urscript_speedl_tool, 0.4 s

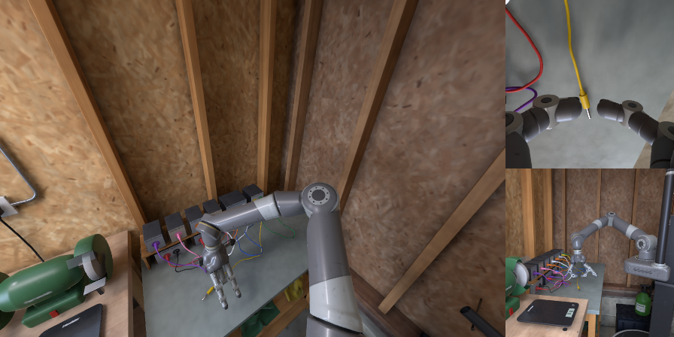R -155 771 405, 0 99 -11, 62 -9 -78, 16, tips 0 -21 158, 30 122 159, 0 18 160, -30 125 156. Base. Camera 846, 0 49 87, 100 0 0

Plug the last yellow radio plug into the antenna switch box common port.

speedl(in_tool([-0.038, -0.027, 0.039, -0.02, 0.03, -0.22]), a=5)
rq_move(229)
set_thumb([0.000, 0.000, 0.000])
set_index([0.000, 0.000, 0.000])
set_middle([0.000, 0.000, 0.000])
set_ring([0.000, 0.000, 0.000])
set_base([0.000, 0.000, 0.000])
